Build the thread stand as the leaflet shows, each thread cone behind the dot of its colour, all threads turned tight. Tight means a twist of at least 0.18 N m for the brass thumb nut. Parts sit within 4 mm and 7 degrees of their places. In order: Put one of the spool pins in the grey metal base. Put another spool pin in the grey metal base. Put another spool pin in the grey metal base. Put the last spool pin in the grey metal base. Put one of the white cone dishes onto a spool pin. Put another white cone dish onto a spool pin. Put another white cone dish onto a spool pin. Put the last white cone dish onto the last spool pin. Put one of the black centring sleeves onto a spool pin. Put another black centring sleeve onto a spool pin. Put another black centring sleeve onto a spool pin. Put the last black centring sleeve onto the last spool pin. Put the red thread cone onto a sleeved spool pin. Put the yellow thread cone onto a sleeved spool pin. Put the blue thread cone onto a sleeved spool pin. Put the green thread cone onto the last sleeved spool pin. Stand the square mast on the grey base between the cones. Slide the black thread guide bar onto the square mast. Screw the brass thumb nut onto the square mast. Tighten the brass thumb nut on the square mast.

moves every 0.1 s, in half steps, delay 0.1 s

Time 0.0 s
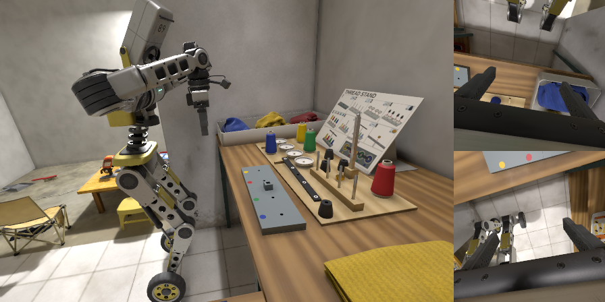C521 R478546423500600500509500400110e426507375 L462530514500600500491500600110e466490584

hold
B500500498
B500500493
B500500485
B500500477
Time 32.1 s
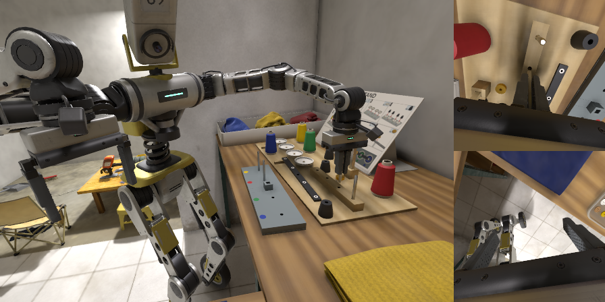C521 R443546325500600500439500421110e372507326 L580581395500600500401500486007e550511458

hold
L469504500
L436506498500502500500e503482521
L409508499500504500500
L395510498
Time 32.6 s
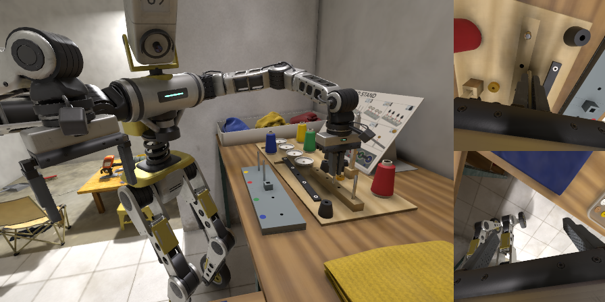C521 R443546325500600500439500421110e372507326 L571582394501600500401501487007e550508462

L388510497500504500500
L386510498
L386510498500504503500
L389510498500504503500
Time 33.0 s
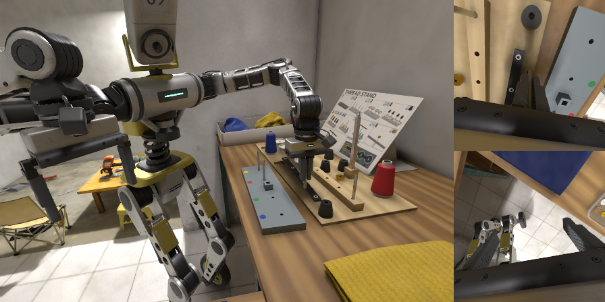C521 R443546325500600500439500421110e372507326 L547584394501600500401501489007e550506462

L405508498
L428506499500502500500
L459504499e494492482
hold
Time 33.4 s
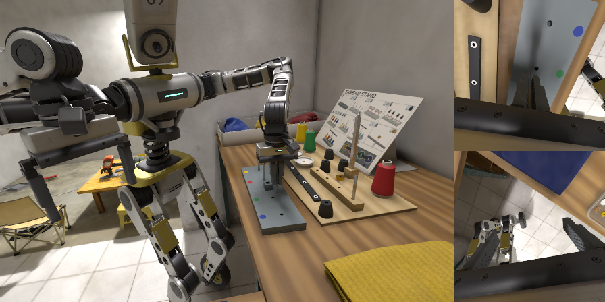C521 R443546325500600500439500421110e372507326 L529586394500600500400500491007e549505458

hold
L500500500
hold
L500504494
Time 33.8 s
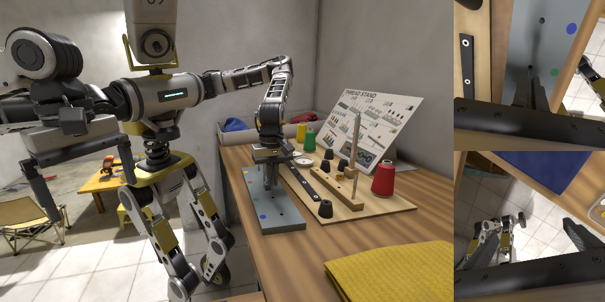C521 R443546325500600500439500421110e372507326 L528586394500600500400500491007e549505458

L502508488
L502512491
L500514497
L500516500
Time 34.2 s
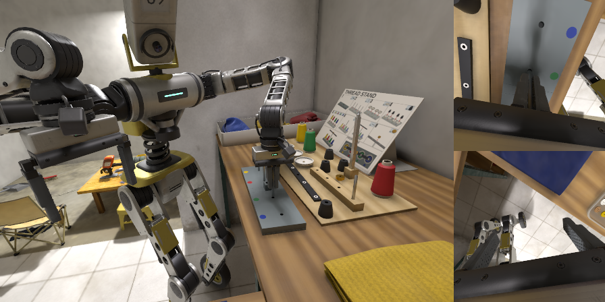C521 R443546325500600500439500421110e372507326 L528588392500600500400500491007e549506456

L500518500
L500520500
L500520500
L500514500
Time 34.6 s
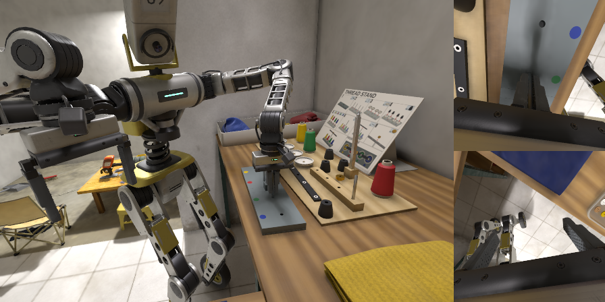C521 R443546325500600500439500421110e372507326 L528593392500600500400500491007e549509455

hold
hold
L500500500502500501523
hold
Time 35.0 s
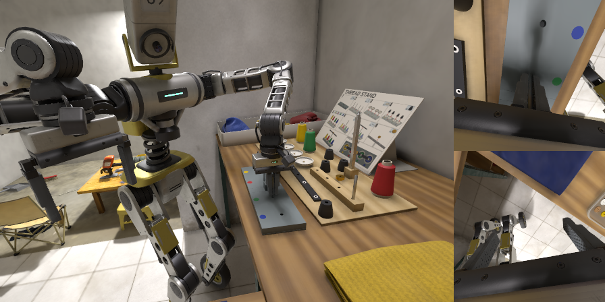C521 R443546325500600500439500421110e372507326 L528593392500600500400500491025e549509455

hold
hold
hold
hold
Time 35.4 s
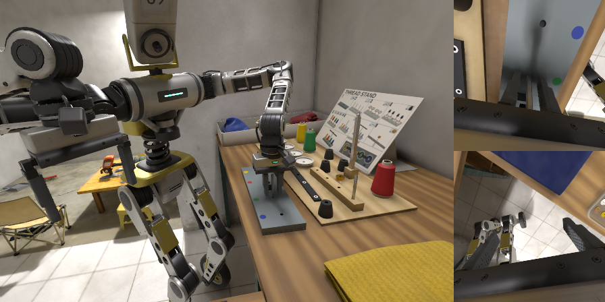C521 R443546325500600500439500421110e372507326 L528593392500600500400500491030e549509455

hold
L502472501
L502442501
L500420500
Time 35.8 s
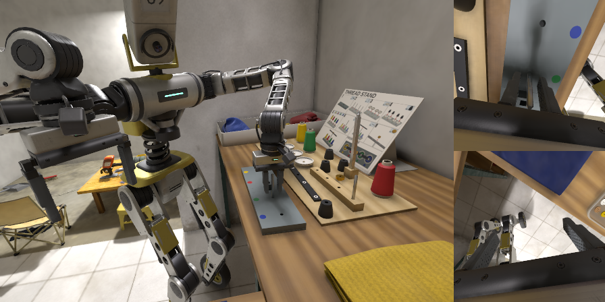C521 R443546325500600500439500421110e372507326 L528587392500600500400500491030e549506456

L501412498
L512410495497500500500
L531418492496500499500
L561448483493498499500
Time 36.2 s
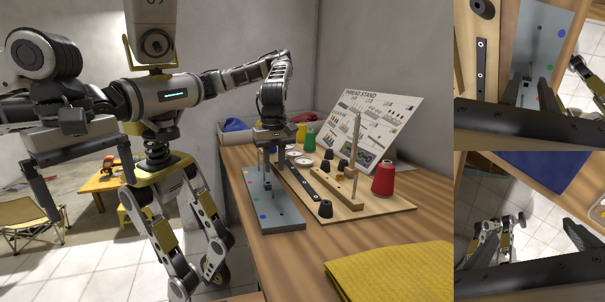C521 R443546325500600500439500421110e372507326 L531569391500600498400500491030e548498460

L586478476488496498510
L601502473486496498500e505514512
L605510471486498498500e505518504
L605514471486498498500
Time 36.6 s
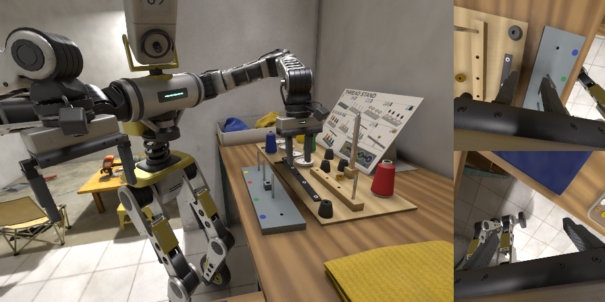C521 R443546325500600500439500421110e372507326 L551567386501599489401500489040e549500463

L604514470486498498500
L604516470484496497500
L601514470485496496500
L586512476487498497500
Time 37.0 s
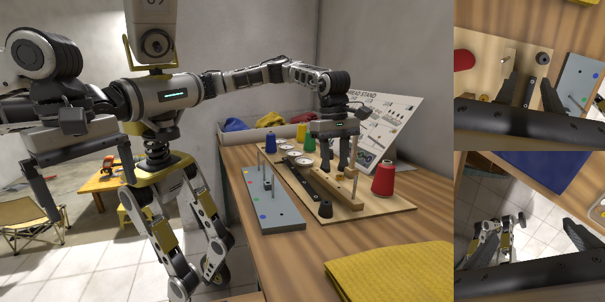C521 R443546325500600500439500421110e372507326 L574570380502598479401500487040e550507459

L565508482491498498500
L536506488494500498500
L512502495
hold
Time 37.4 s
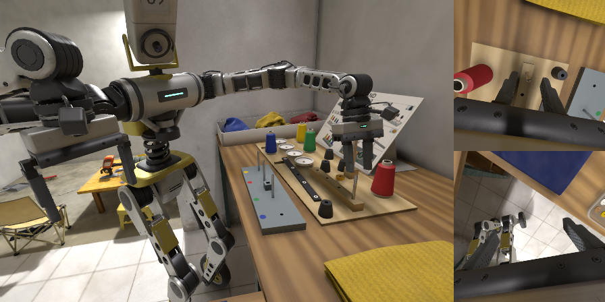C521 R443546325500600500439500421110e372507326 L583571377503597474401500487040e549510455

hold
L498520499500498500500
L497540497
L497558497
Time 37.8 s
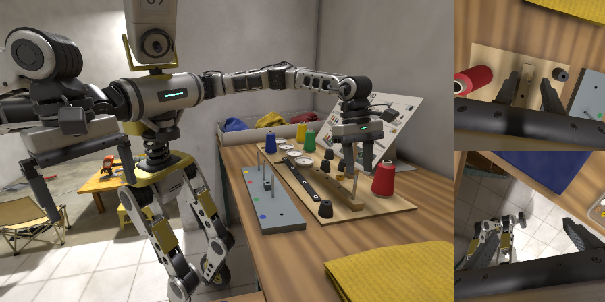C521 R443546325500600500439500421110e372507326 L582575377503597474401500486040e549512455

L498562499
L500564500
L502556501
L500542500
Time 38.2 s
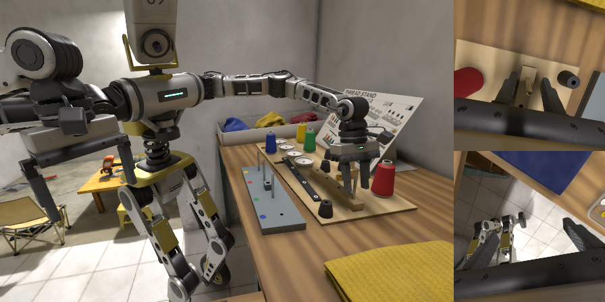C521 R443546325500600500439500421110e372507326 L582588377503597474401500486040e548519453

L500528500
L500514500
hold
hold
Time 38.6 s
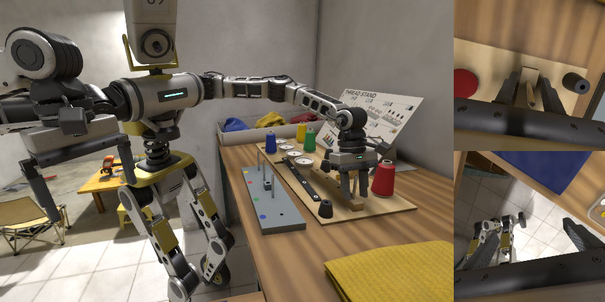C521 R443546325500600500439500421110e372507326 L582592377504597474401500486040e548521453

L500500500500500500460
hold
hold
hold
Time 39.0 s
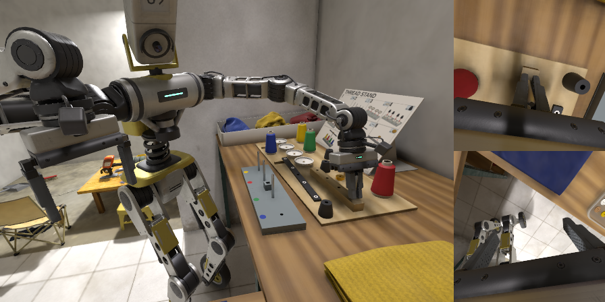C521 R443546325500600500439500421110e372507326 L582592377504597474401500486007e548521453

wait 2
L500478500
L500456500
L500446500
L500454500
